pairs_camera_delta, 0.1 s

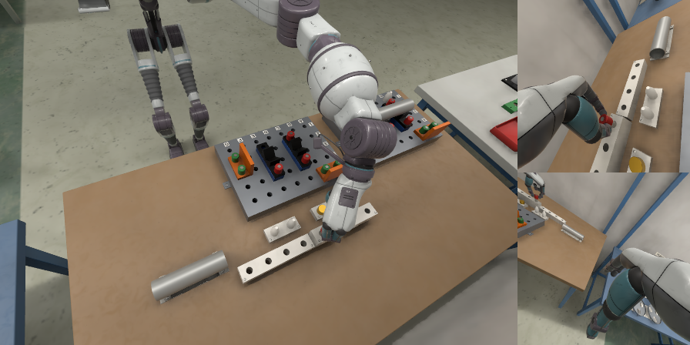R -604 -213 491, -9 52 85, 38 80 -46, 119, tips 21 -14 152, 30 130 154, 6 130 155. L 180 146 605, 3 59 81, 30 -78 55, 8, tips 21 -37 153, 24 -76 154, 9 -54 84. Base. Camera 674, 9 -52 -85

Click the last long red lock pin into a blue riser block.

R: position x=-1 y=-1 z=+0 thumb thumb_x=+0 thumb_y=+0 thumb_z=+0 | L: position x=+2 y=-22 z=-33 rotation rx=+0.1 ry=-0.1 rz=+0.0 grip=-8 thumb thumb_x=+2 thumb_y=-19 thumb_z=-6 index index_x=+3 index_y=+19 index_z=-7 middle middle_x=+0 middle_y=+0 middle_z=-3 | base forward=+0 left=+0 turn_left=+0.0
